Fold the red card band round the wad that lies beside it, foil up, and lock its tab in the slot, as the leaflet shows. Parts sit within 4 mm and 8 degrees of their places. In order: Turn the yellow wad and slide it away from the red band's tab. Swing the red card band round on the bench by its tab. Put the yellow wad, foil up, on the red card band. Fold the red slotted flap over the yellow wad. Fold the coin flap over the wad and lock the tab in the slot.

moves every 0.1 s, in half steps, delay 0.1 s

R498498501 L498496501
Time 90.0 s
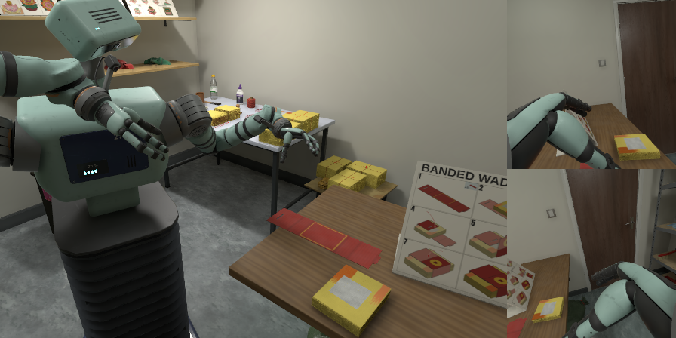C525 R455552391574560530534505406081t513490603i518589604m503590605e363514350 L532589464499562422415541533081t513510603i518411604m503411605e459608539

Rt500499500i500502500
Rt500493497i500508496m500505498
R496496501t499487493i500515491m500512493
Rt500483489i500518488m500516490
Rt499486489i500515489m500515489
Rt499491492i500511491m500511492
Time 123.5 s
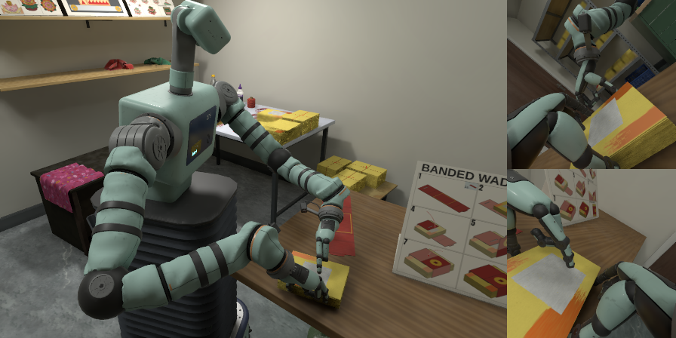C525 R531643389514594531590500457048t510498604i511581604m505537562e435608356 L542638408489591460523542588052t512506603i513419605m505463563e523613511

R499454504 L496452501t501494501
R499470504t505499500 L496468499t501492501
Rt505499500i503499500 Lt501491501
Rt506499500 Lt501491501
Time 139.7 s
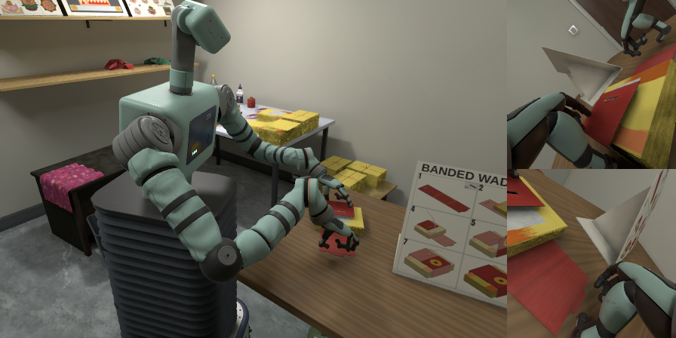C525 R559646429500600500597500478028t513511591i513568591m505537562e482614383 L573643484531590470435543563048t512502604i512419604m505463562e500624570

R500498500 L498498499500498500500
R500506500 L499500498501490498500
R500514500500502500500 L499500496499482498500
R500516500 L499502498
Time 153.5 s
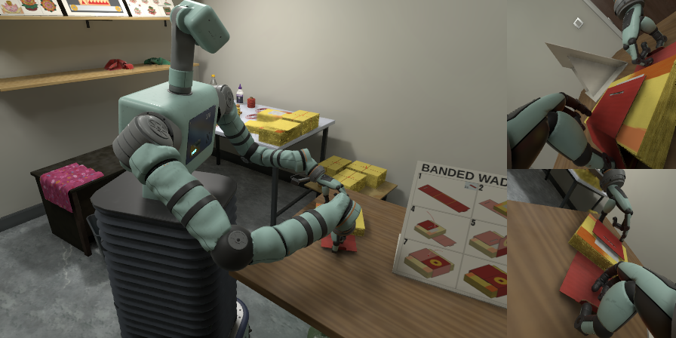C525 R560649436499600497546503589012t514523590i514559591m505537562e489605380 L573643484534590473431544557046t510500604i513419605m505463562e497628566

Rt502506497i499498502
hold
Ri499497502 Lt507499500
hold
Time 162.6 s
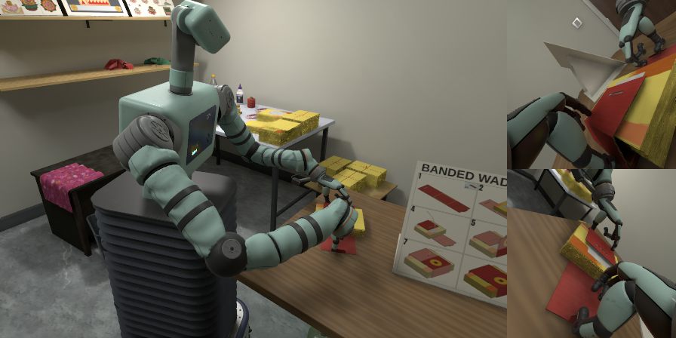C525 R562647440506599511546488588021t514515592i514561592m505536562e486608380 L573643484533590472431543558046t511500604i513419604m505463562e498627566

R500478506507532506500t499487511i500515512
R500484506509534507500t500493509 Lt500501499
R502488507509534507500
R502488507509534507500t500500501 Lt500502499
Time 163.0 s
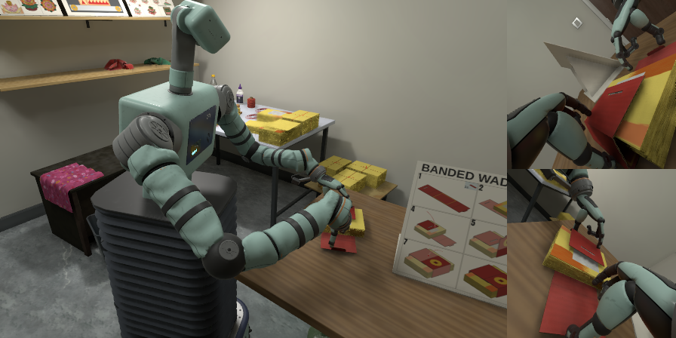C525 R562643441504599515565486574048t513499602i513581604m505536562e484608378 L573643484533590473431543558045t511499605i513419604m505463562e498627566

R500490506508534508500t500499500
R500490508508536508500t500499500
R500490508507536506500 Li499501500
R500490506507534506500 Lt500501500
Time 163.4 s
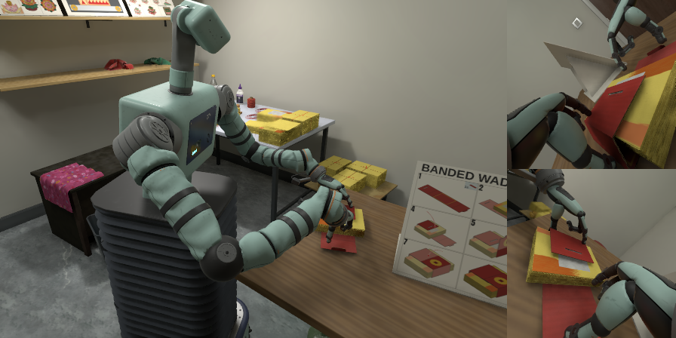C525 R563641443502598520584487553048t513498604i513581604m505536562e483609378 L573643484533590472431543558046t511500604i513419604m505463562e498627566

R500490506509534507500
R502488507509534507500
R502488509509534507500 Lt500500501
R500490508507534506500 Li500500501
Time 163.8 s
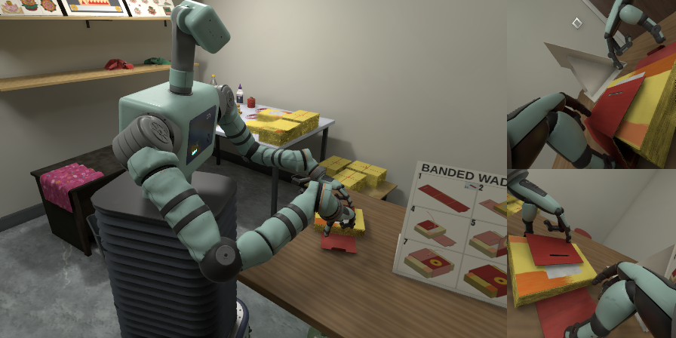C525 R563639444503597525595489529048t513498604i513581604m505536562e483612381 L573643484533590472431543558046t511500604i512419604m505463562e498627566

R500492506506534508500
R500492506508534508500
R500492508509536507500 Lt500501499
R500494508507534506500 Li501501500
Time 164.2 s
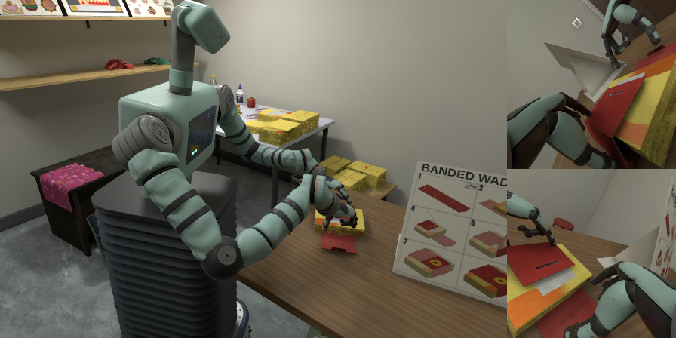C525 R564637446505595530600494502048t513498604i513581604m505536562e483615386 L573643484533590472431543558045t511499605i512419605m505463562e498627566

R501504511505528505500 Lt500502499
R501514513505524505500 Lt499502500
R501520511
R502522509500504500500 Lt499501500i500501499
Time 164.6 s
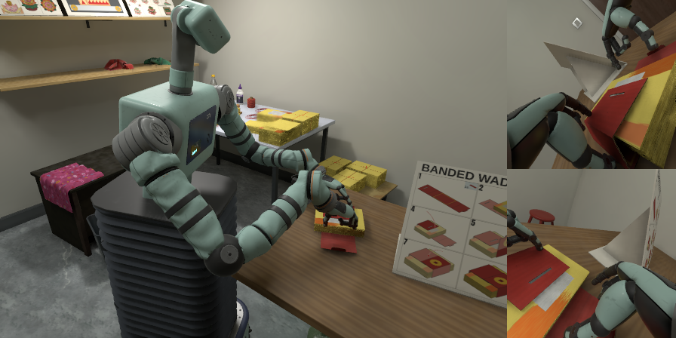C525 R564639448507594533598500479048t513498604i513581604m505536562e483619392 L573643484533590472431543558046t511500604i513419605m505463562e498627566

R499524510 L498498499497504497500
R500522508 L498496499493508494500
R500512508 L498494499494510492500i500499500
R500502508 L498494499494510492500
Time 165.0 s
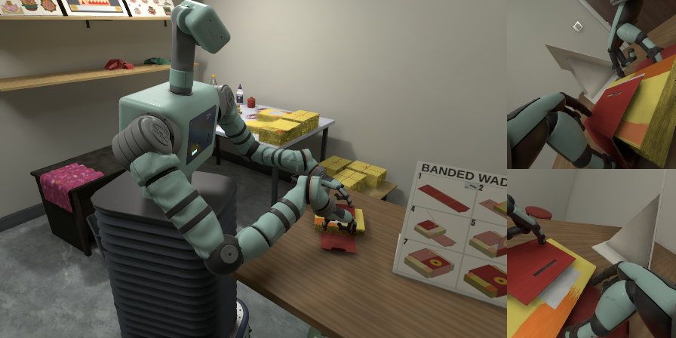C525 R565644451508594533597500478048t513498604i513581604m505536562e482620394 L573643484534589469433546559046t511500604i513420604m505463562e498626568

R500498506 L500494500495506495500t501501500
R498496506 Lt502502500
R498496506
R500496506
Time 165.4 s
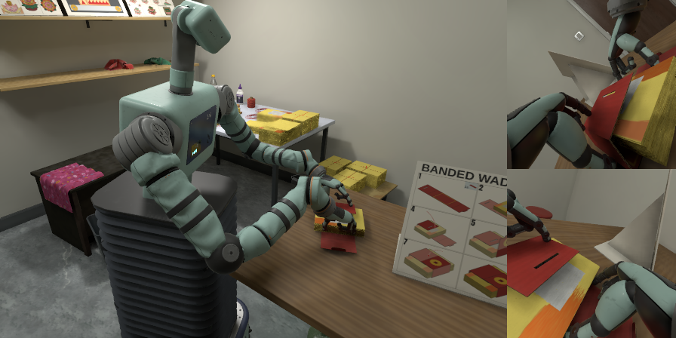C525 R565645452508594533597500478048t513498604i513581604m505536562e483621396 L573642484535587465438550560047t511501604i513419604m505463562e498625570

R500498506
R498498506
R498496506 Lt501501500
R500496506i499499501
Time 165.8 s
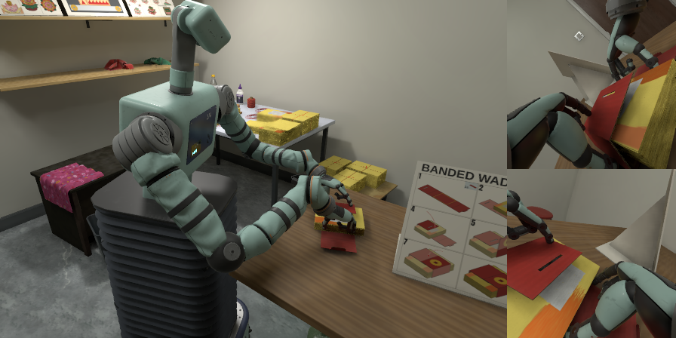C525 R565645454508594533597500478048t513498604i513581604m505536562e483620397 L573642484536587465438550560048t512502604i513419604m505463562e498625570

hold
hold
hold
Ri501500500
Lt501500500
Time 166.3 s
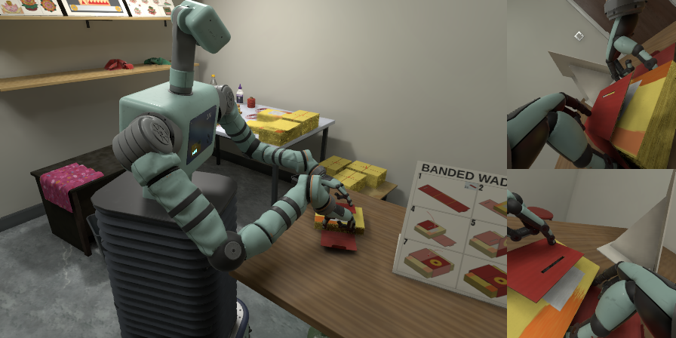C525 R566645454508594533597500478048t512498604i512580605m505536562e484620398 L573642484535587465438550560048t512502604i513419604m505463562e498625570

L496498499
Rt501500500i500500499
L496496499
hold
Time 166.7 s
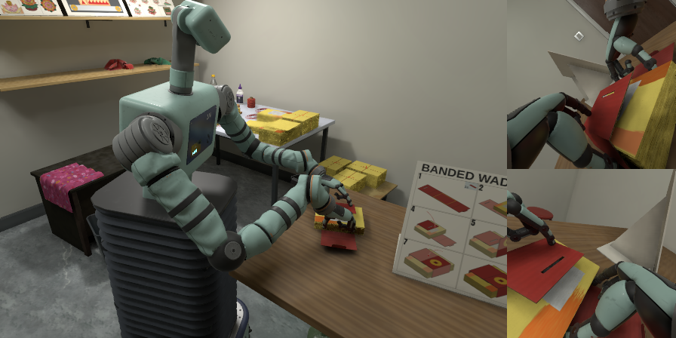C525 R566645454508594533597500478048t513498604i512580605m505536562e484620398 L573642484535587465438550560048t512502604i513419604m505463562e498625570

Lt502501499
hold
R498498501
R499498504
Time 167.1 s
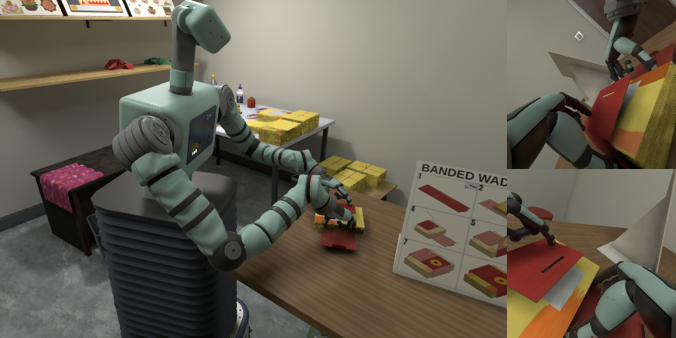C525 R566645454508594533597500478048t513498604i512580604m505536562e484620398 L573642484535587465438550560049t513503603i513419604m505463562e498625570

R499496504
R499496504 Lt501500501
hold
R498496499i501501501
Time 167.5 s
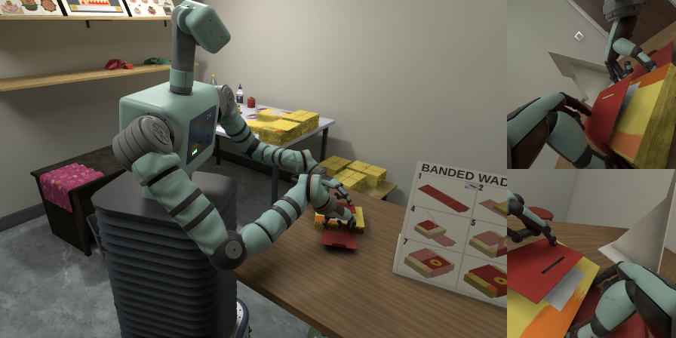C525 R566645455508594533598500478048t512498604i512580604m505536562e484620398 L573642484536587465438550560049t513503603i513419604m505463562e498625570

R494490492
R493480481 L498498499500498500500
R494466476499496498500i500499500 L500500500503494503500t501499500
R495456474497490495500 L500500500507490506500
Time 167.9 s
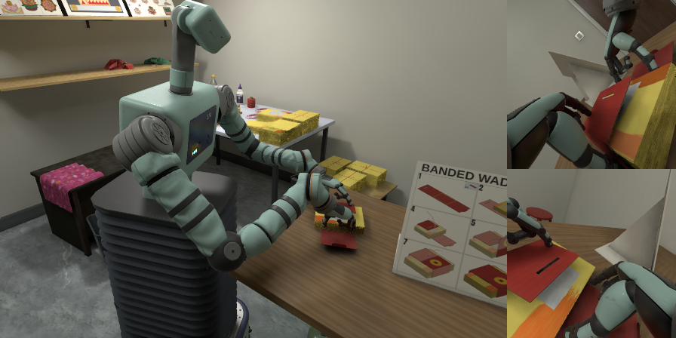C525 R565642453508594533598499478049t513498604i513582605m505536562e484620397 L573642484535587466437549560049t513503604i513419604m505463562e498625570

R497464472494480490500 L499500502507486506500
R498478477494472486500 L499498504503484503500
R500486479492470485500
R501490482492470485500 L498498501500496500500i499500501
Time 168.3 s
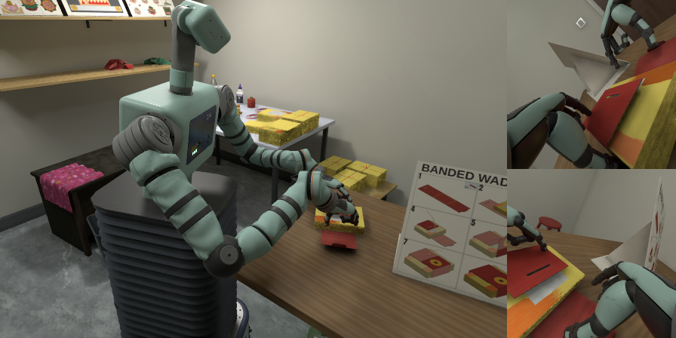C525 R565636448511595530599490495048t513498604i513581605m505536562e483617389 L573643485535589472430545555048t513502604i513419604m505463562e496628566

R502492484492468485500
R502494484492470483500 Li499501500
R500494484494470484500
R500494484492468485500 Lt499500500
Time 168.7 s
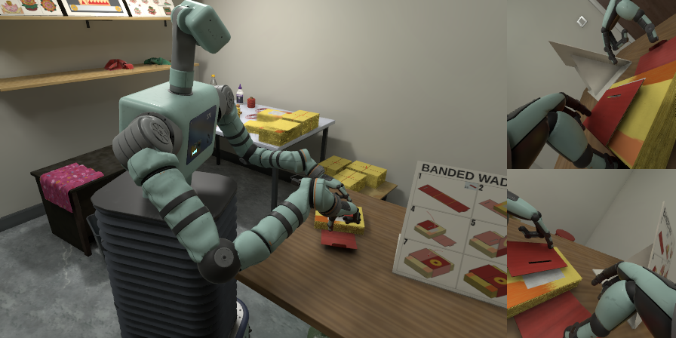C525 R566635444516595527596479519048t513498604i513581605m505536562e481614382 L573643485535589472429545554048t513502604i512419605m505463562e495629565

R501494482492468485500 Li500501500
R503492482492470485500
R502494484492470485500 Lt500501500
R500496484492468485500 Li501502501
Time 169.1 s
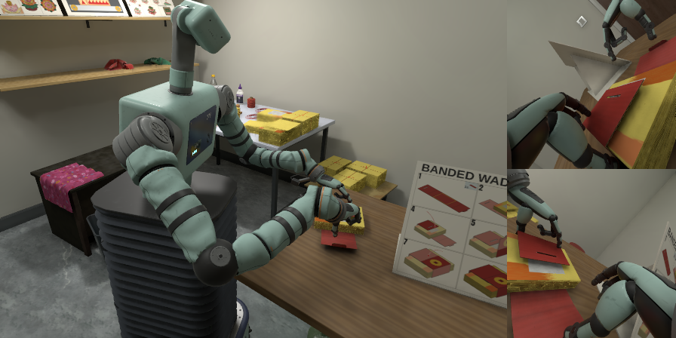C525 R567634440520595525585471543048t513498604i513581605m505536562e481609375 L573643485535589472429545554048t513502604i512419604m505463562e495629565

R500496479492468485500
R498502477494472486500
R497514472495480488500
R495524472498488493500 Li500501500
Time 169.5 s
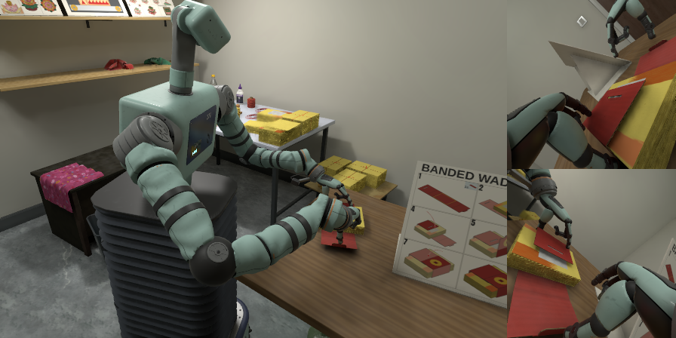C525 R568635435525594524570465562048t513498604i513581605m505536562e480603370 L573643485535589472429545554048t513502604i513419605m505463562e495629565

R496516484499494498500
hold
hold
Lt500501499i500501499
hold
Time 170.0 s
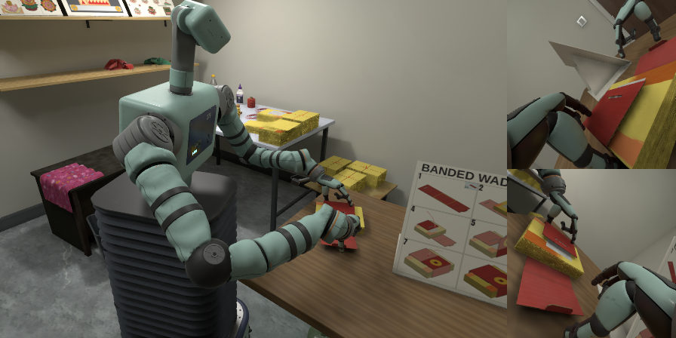C525 R567638432526593525567464565048t513498604i513581605m505536562e479603369 L573643485535589472429545554048t513502604i513420605m505463562e495629565

hold
R498504499t500503496i500495493 L501494498502516501500t500500501
R498510501t500509491i500489487 L501494498503528503500t500500501i500500501
R497512503t499512487i500490487 L502496501507524506500
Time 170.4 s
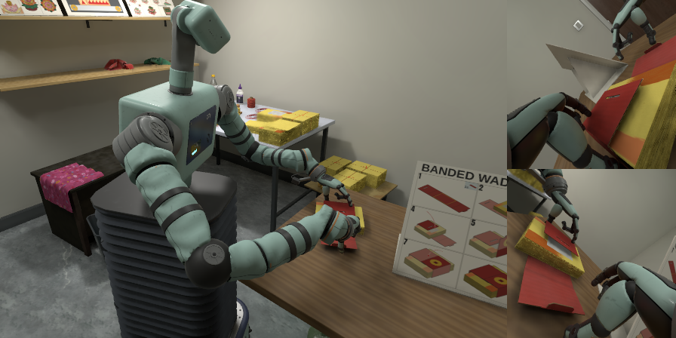C525 R567639432526593524567464565044t514500602i513576602m505536562e478604369 L573643484533590471433544560049t513503604i513420604m505463562e497627567

R498512501t500510493i500496497 L501498502508512508500
R498512501t500510498i501492499m500500498 L499498504507496506500
R498512501t500499499i500499499m500500501 L499496504502482501500
R498512501t500502499i500498499m500500501 L498498501493478494500
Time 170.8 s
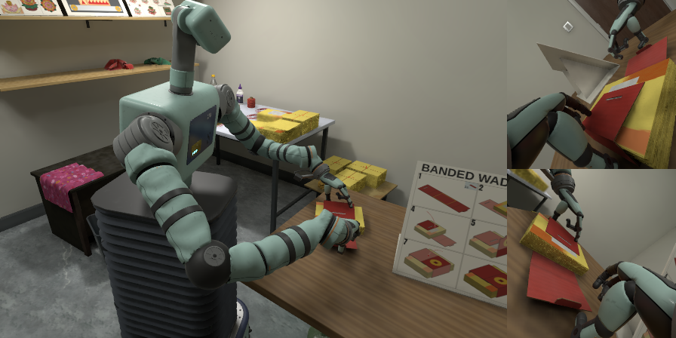C525 R567642433526593525567464565026t513513593i513566594m505537561e478605370 L574643485528592473434538564049t513503604i513419605m505463562e504621571

R498512501t500498497i500503498m500500501 L496500501491482489500
R499514504 L498500501494490490500
R500514508502500501500i500501499 Li499500500
R503508518
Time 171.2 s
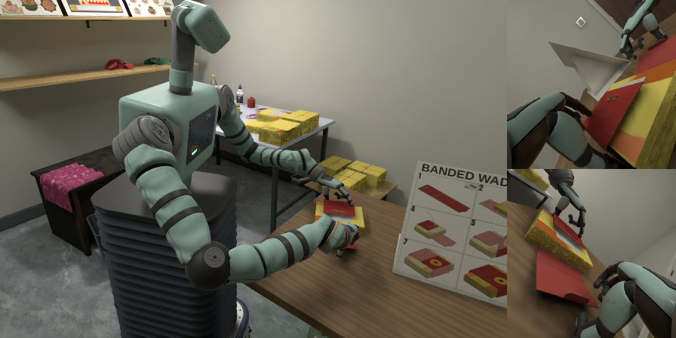C525 R567646433526593525567464565028t513511591i513567591m505536562e478607371 L574643485536589473430545555049t512503604i513419605m505463562e496628567

R505500526501500498500
R505486528
R505472528 Lt500499500
R506458524501502498500 L498500499i500500499
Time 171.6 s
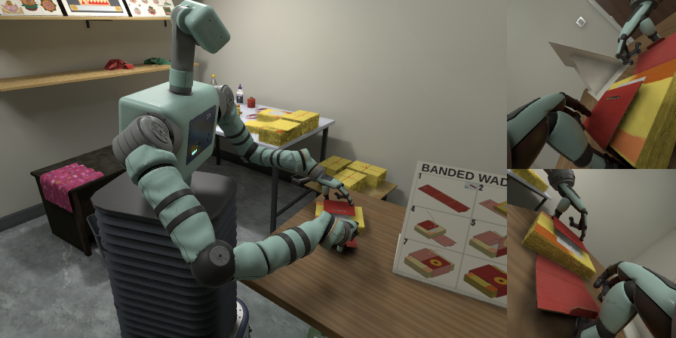C525 R569645439527593526567463564028t513511590i513567591m505536562e480608374 L574643485536589473430545555049t513503604i512419605m505463562e496628566

R506450523501506498500
R506450529499508502500 Li501500500
R508450538499508502500 Li501501500
R509454542499510502500 Lt501499499
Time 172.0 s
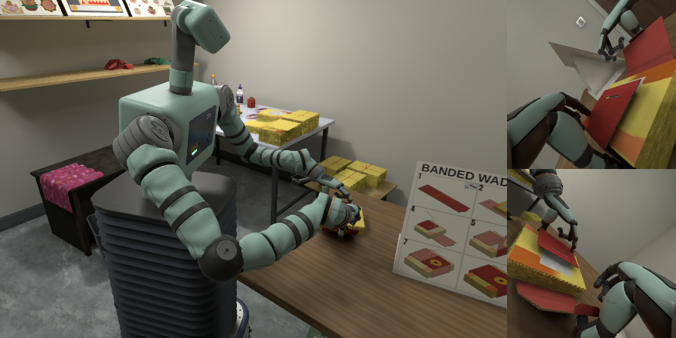C525 R571635445527593524570464562028t513511590i513567591m505536562e483606376 L574643485536589473430545555049t512502604i513418604m505463562e496628566

R512462547498514501500
R514472552497516503500
R513480556497518503500 Li500501501
R513490556496520505500 Lt500501501
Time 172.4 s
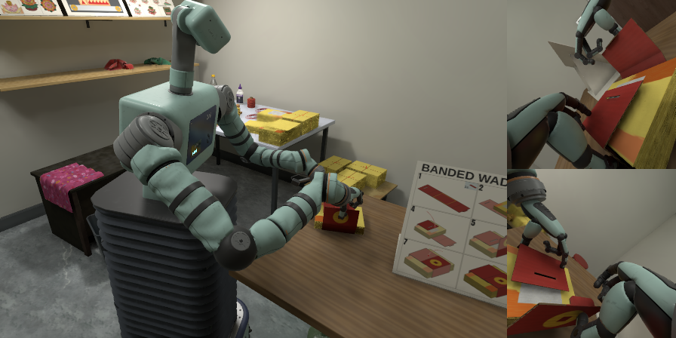C525 R574629455527594520577466554028t513511590i513567591m505536562e490606383 L574643485536589473430545555047t513501603i513419604m505463562e496628566

R513500549496524507500
R511510543496526507500t499500500
R511518536494526507500 Lt500502500
R508522525493524509500
